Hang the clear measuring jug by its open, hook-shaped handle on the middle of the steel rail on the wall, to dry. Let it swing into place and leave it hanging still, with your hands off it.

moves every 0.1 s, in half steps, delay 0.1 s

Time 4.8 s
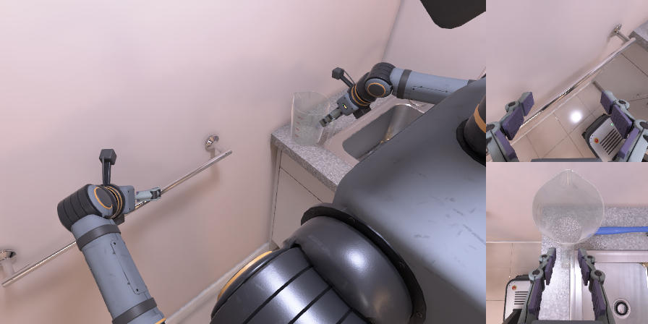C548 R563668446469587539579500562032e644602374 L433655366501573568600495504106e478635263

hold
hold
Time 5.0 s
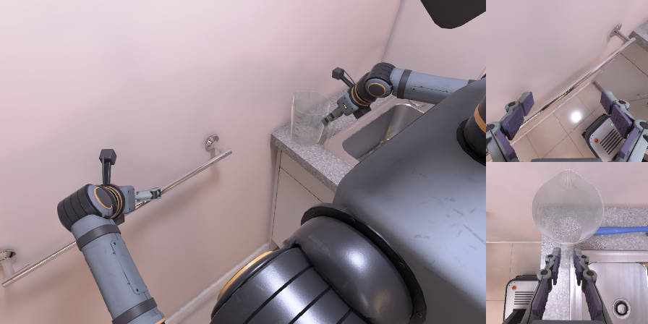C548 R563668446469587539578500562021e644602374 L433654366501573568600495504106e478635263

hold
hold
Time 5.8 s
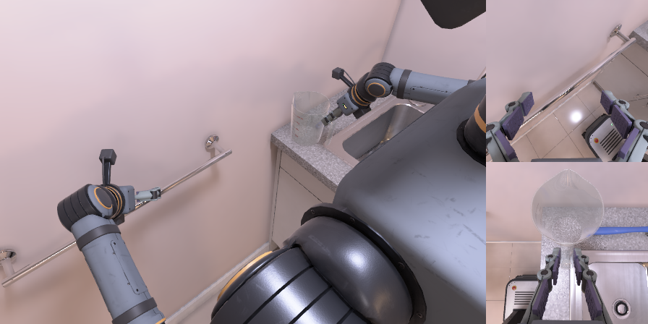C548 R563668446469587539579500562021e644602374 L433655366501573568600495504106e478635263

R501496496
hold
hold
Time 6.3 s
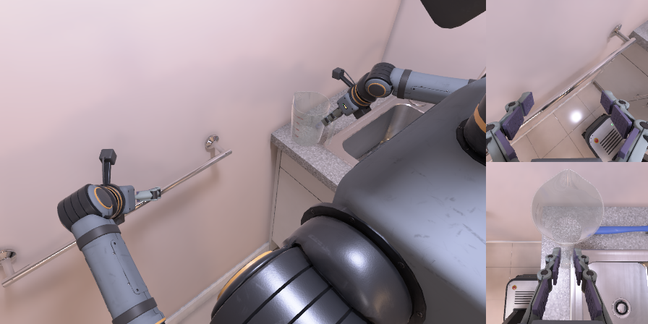C548 R563668445469587539579500562021e644602374 L433655366501573568600495504106e478635263

R469450454508488496500 L534500490499524512460
R453448431512476494500 L544500487500530514460
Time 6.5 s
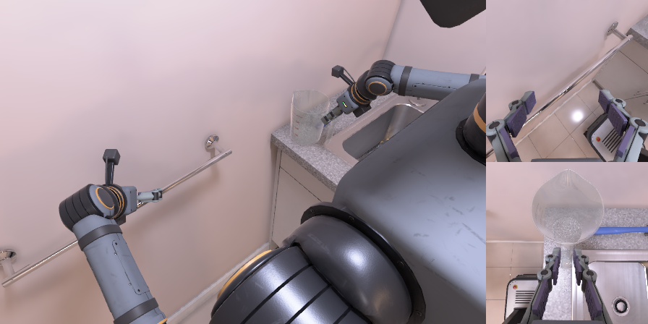C548 R562664443469587540578499562021e645599376 L435655366502574568600498499096e479636263

R442454415516468491500 L549504486499536516470
R437460409519464494500 L550508484497538518500
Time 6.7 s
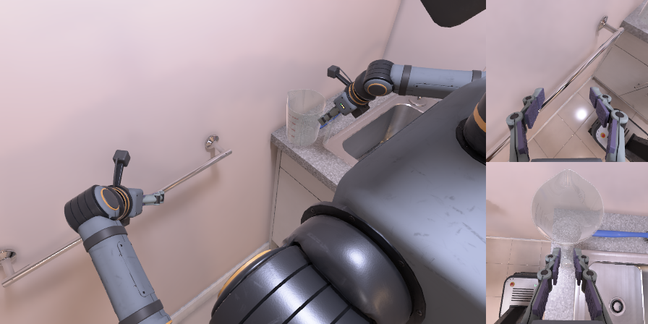C548 R557660437469586541573494568021e646596377 L440655365505574567599503489069e480636262

R438472408519462497500 L552516485497540518500
R442480405517460497500 L551522487500540517500
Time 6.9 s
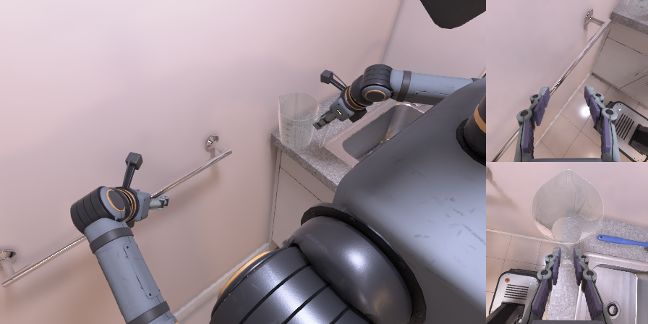C548 R551657429466584542564488576021e645599374 L444656364509575566597509477060e482637262

R449494408514458498500 L552530488499540516500
R456506413512458496500 L550534488499540516500
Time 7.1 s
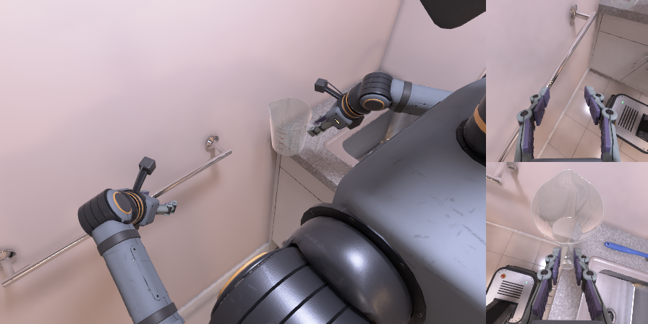C548 R546656421462582542554483582021e644607368 L449658363513576564593514465060e485638262

R462522422510458497500 L548538490499540516500
R465534432510458497500 L546542490499540516500
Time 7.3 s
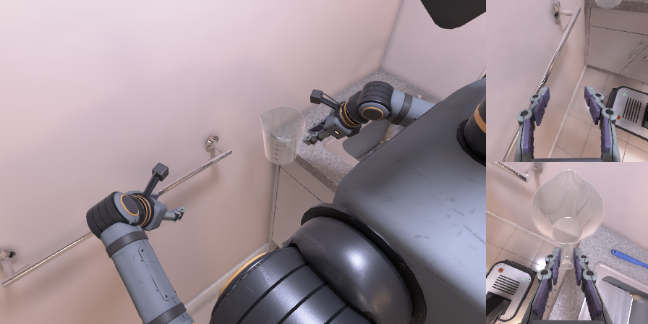C548 R542657413458582539542479588021e641616360 L453662362517577562587518454060e489639263

R469544444509456494500 L543544494497540515500
R470554455510456492500 L542544495498540513500
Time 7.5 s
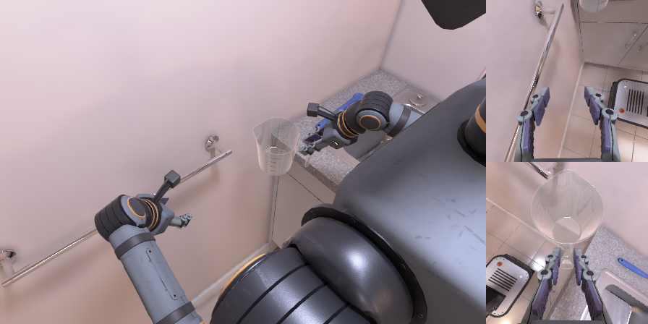C548 R539660407454581536530477592021e637623349 L457665361520578559579523443060e492640264

R471562468510458492500 L540544499500540514500
R473570476510458492500 L537544499500540514500
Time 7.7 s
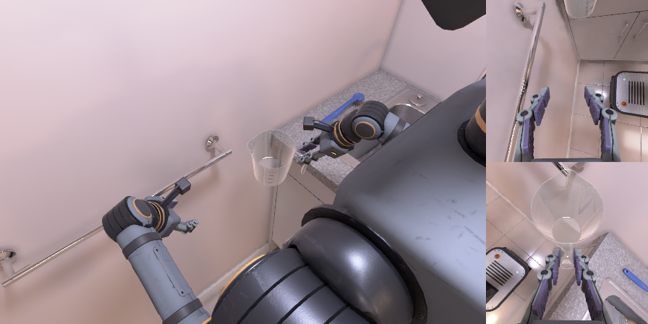C548 R536665404451581531516473595021e631629340 L461670361524579556570525433060e495640266

R470574487509458491500 L536542501499540516500
R467578491510458490500 L536542501499540516500
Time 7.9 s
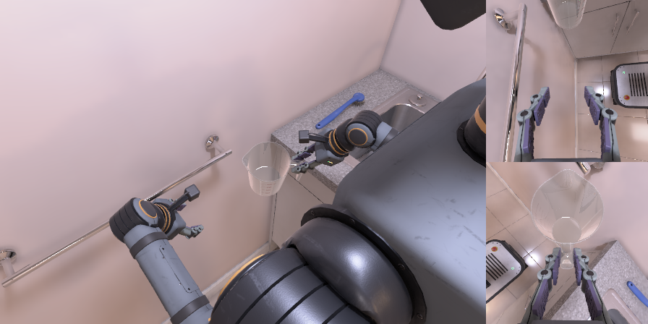C548 R534672402450582527503470595021e625632334 L464674361527581553560529425060e498641268

R458580497509458491500 L536542501499540516500
R450578499507458493500 L536544498499540516500
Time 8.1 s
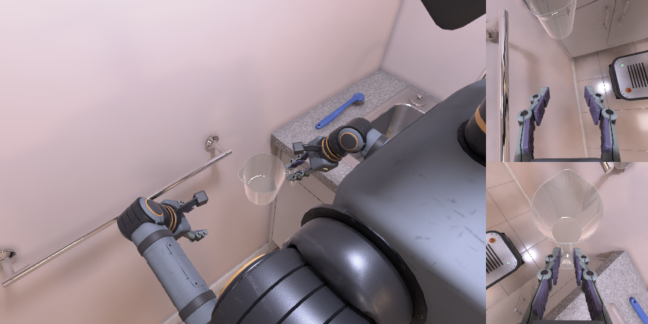C548 R530680401449583523489468594021e619635331 L468678362529582549548531418060e501641270

R433572497503458495500 L537542496499540516500
R421566494502458497500 L535542495498538513500
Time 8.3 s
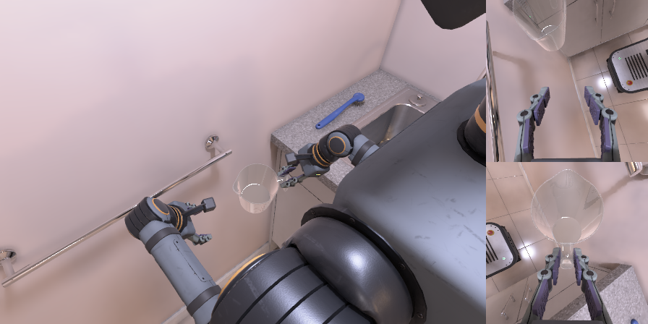C548 R525687402449584517476467591021e611638331 L471682362531584545536533413060e504641273

R407556486500456500500 L529534496499532512500
R397544479500456503500 L522524496500524507500
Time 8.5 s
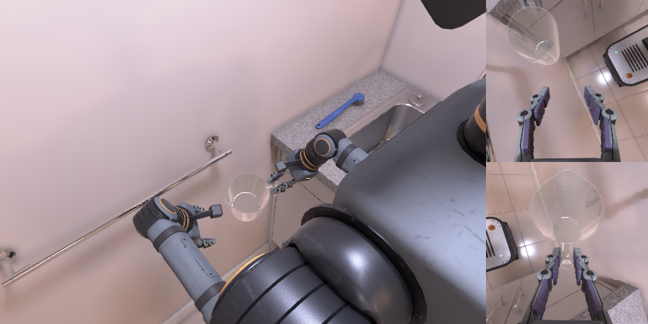C548 R518694401448585510464467587021e602640332 L474686361533585540524534409060e507641275

R391528470498458506500 L514512498
R393516464497460508500
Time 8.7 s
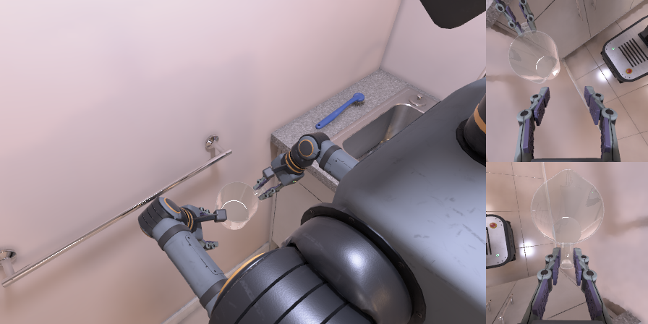C548 R508698399446584502452467581021e592641334 L476688361533586538517534408060e508641276

R411504467497468508500
R433498473498476506500 L502498497500500500500
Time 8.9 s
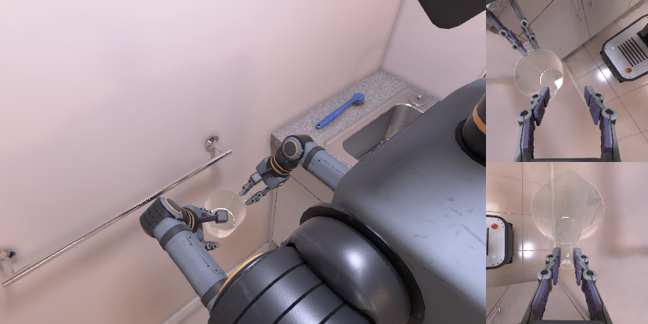C548 R498700396445583495443467575021e583641336 L476689361534586538516534407060e509640277

R465496483
R489496492500494503500
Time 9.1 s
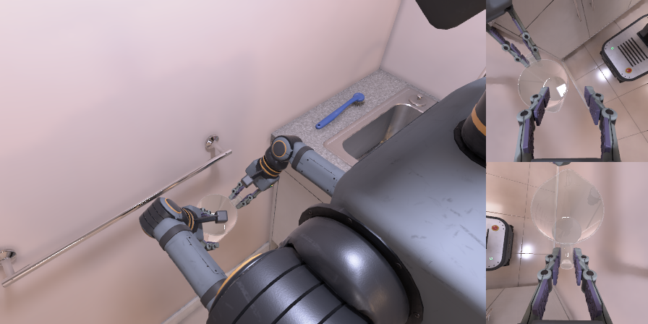C548 R492700394444582490438466571021e577640338 L476689361534586538516534407060e509640277

hold
R503496500 L501498498
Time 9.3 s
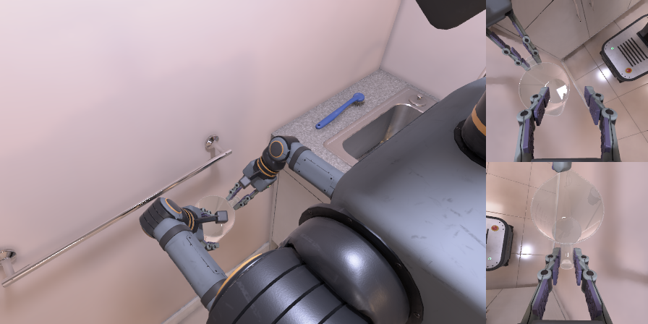C548 R491699393444582490437466570021e576640338 L476689361534586538516534407060e509640277

hold
hold
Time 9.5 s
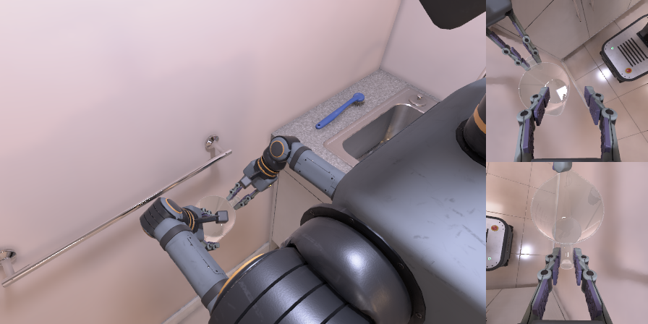C548 R491699393444582490437466570021e576640338 L476689361534586538516534407060e509640277

hold
R503498500 L501496498
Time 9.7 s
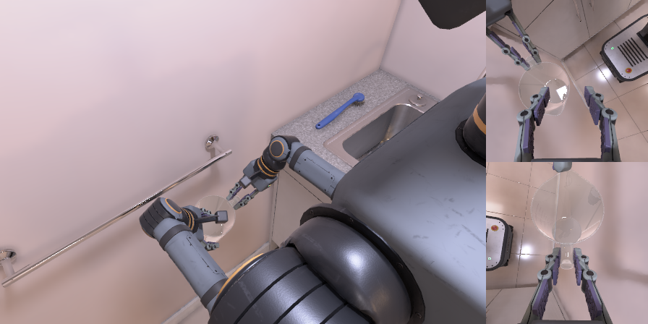C548 R491699393444582490437466570021e576640338 L476689361534586538516534407060e509640277

R503498502 L502496497
hold
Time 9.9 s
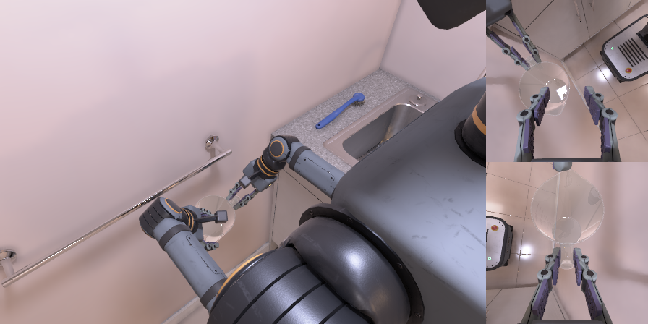C548 R491699393444582490437466570021e576640338 L476688361534586538516534407060e509640277

hold
hold
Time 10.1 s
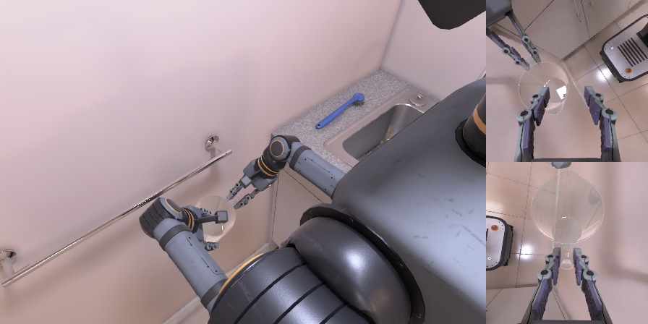C548 R492700394444582490437466570021e576640338 L476688361534586538516534407060e509640277

L502514504500500500495
L505532511500500500490
L506552519501500498500
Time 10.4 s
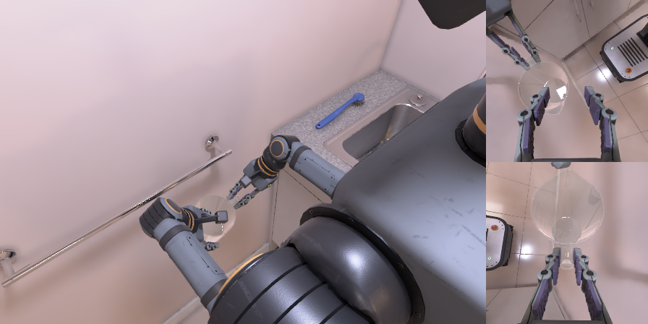C548 R491700394444582490437466570021e576640339 L476689361534586538516534407060e509640277

R501496498499500502500 L508560523503500500487
L507556522503500500500
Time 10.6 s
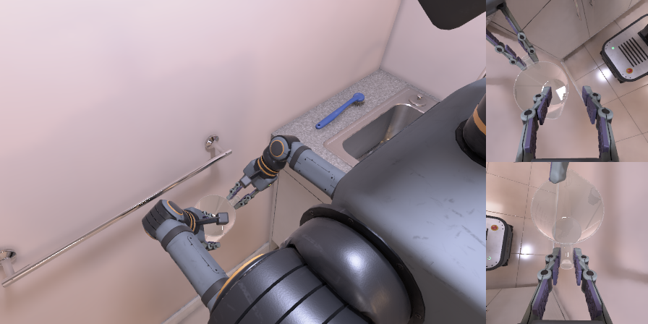C548 R491699394444582490437466570021e576640339 L477694363534586538516534407050e508640278

L506546516503500500495
L505534511
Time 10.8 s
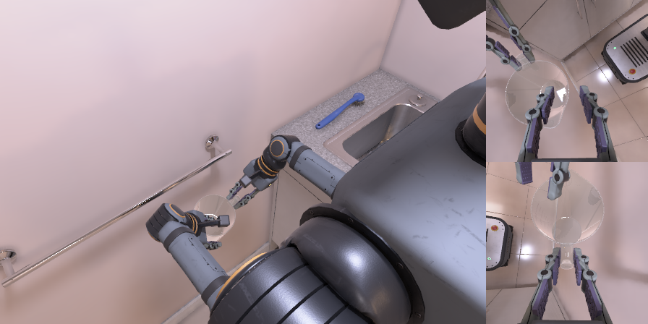C548 R491699394444582490437466570021e576640339 L477699365535586538516535408045e508640280

L504526508
hold
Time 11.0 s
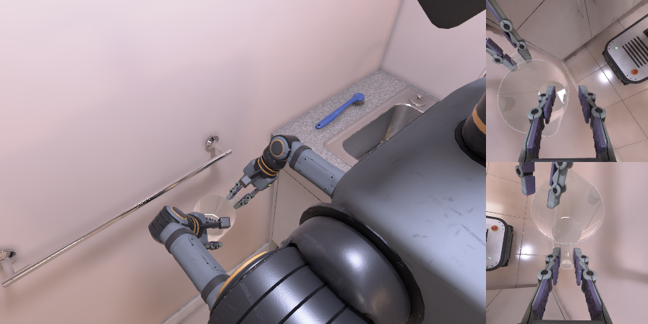C548 R491699394444582490437466570021e576640339 L477703367535585538516535408040e507640281

L502506501500500500500
hold
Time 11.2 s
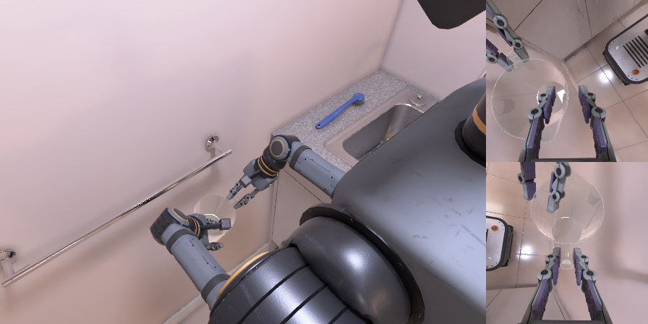C548 R491699394444582490437466570021e576640339 L478705367535585539516535408040e506640282

R501498498 L501498498500500500460
hold
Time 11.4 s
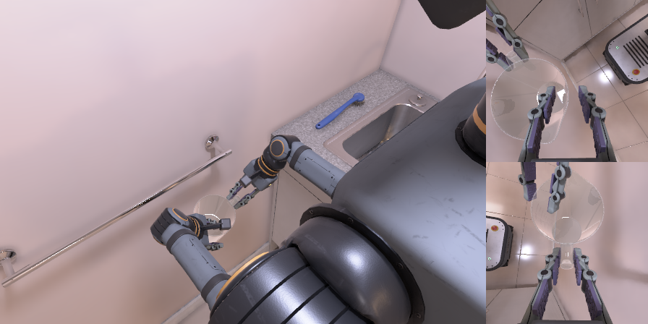C548 R491699394444582490437466570021e576640339 L478705367535585539516535408040e506640282

hold
hold
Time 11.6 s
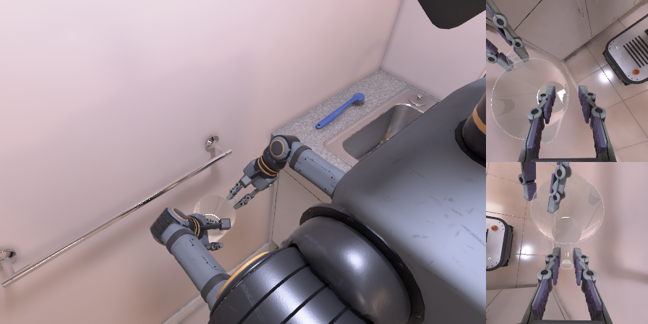C548 R491700394444582490437466570021e576640339 L478705367535585539516535408040e506640282

hold
hold
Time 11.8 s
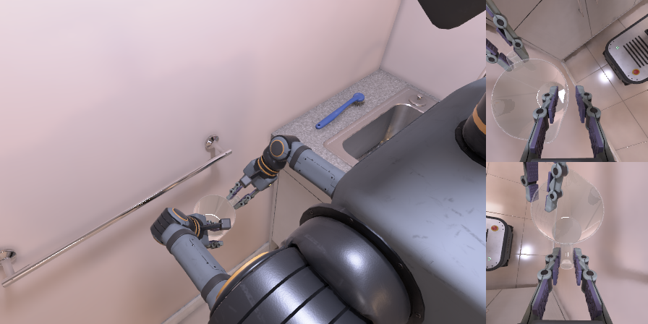C548 R491699394444582490437466570021e576640339 L478705367535585539516535408024e506640282

hold
hold
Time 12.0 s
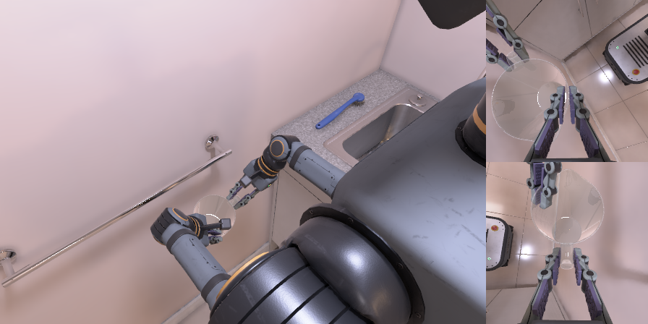C548 R491699394444582490437466570021e576640339 L478705367535585538516535408006e506640282

hold
hold
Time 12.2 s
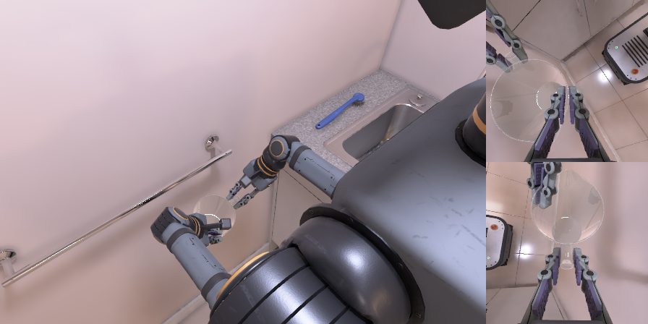C548 R491699394444582490437465569021e576640339 L478705367535586537515534407005e506640282

R504498498497502500529
hold
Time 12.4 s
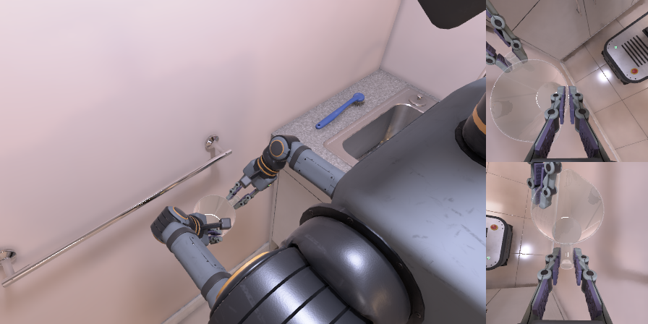C548 R491699394444582490437465569021e576640339 L478705367535586537515534407005e506640282

hold
R501498498
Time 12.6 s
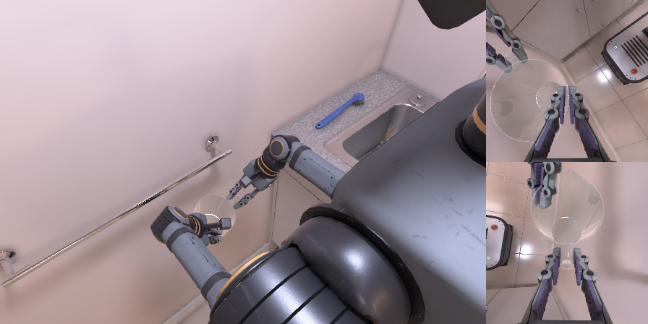C548 R491699394444582490437466570023e576640339 L478705367535586537515534407005e506640283

R501498498500502500500
R501498498
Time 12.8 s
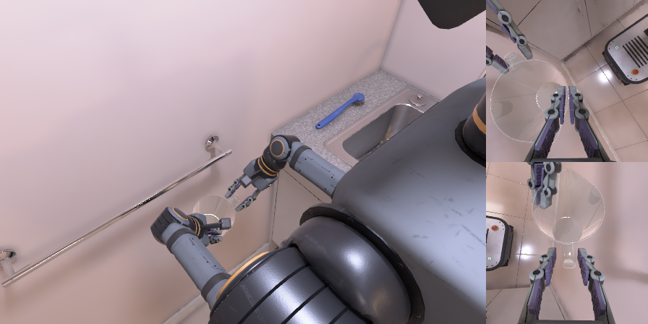C548 R491699394444582489437466570044e576640339 L478705367535585538516535408005e506640282

L501498498
hold
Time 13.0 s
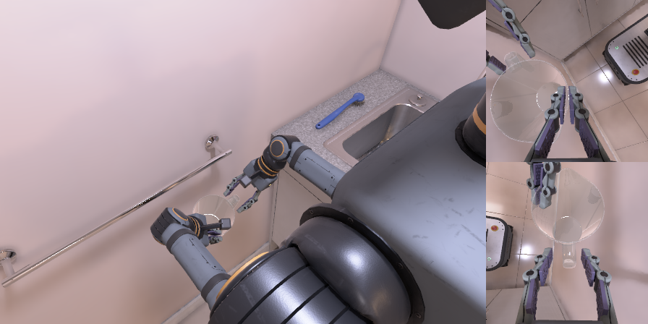C548 R491699394444582490438466570050e576640338 L478705367535585538516535408005e506640282

R503496500500500500520
R510486500
R520472502 L501494498
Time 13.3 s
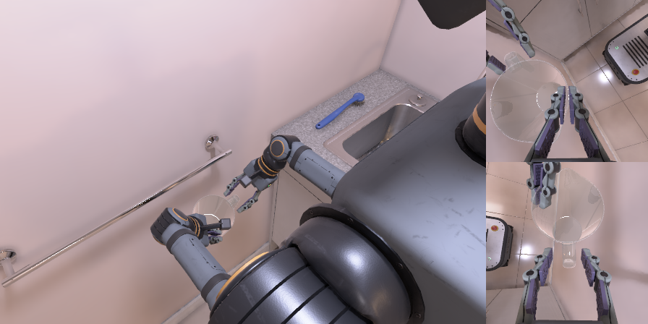C548 R492699394444582490438466570050e576640338 L478705367535585538516535408005e506640282

R540456506 L497484493501492498500
R558446511 L495470487501484496500
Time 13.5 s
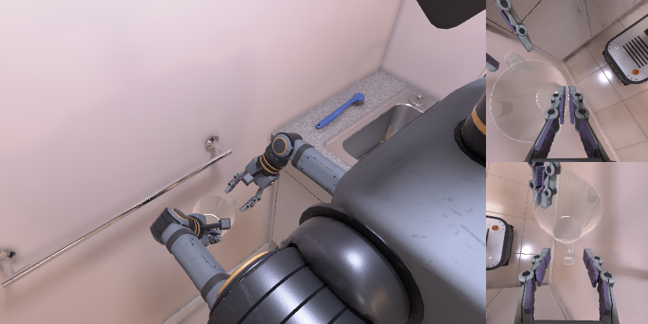C548 R494697394444582490438466570063e577640338 L477705367535585538516535408005e506640282

R578454521 L491450474499474492500
R591470527 L491432467497466490500
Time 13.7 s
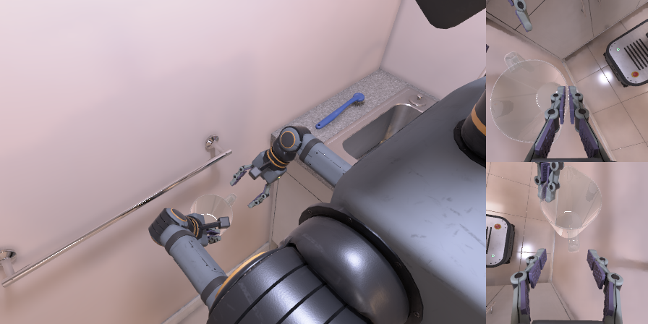C548 R499692396444582490438466570070e581641338 L477702366534585540522534409005e507640280

R595486532 L492422463496460488500
R591494534 L496420463495458487500
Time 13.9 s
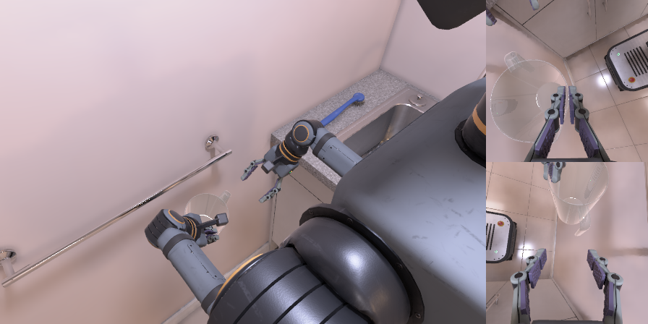C548 R507689398444582490438466570070e589641340 L476696363532584543534532412005e508641276

R575498528 L497422466495456487500
R555500519 L499424467494456488500
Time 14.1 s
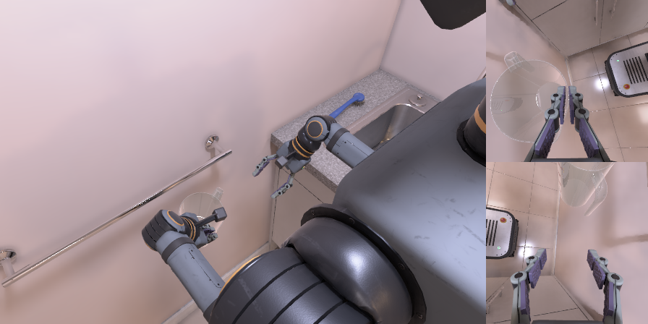C548 R515689401444582490438466570070e598640344 L475689360529584546547529416005e510641272

R530500509 L499424470494456488500
L499424470494458488500
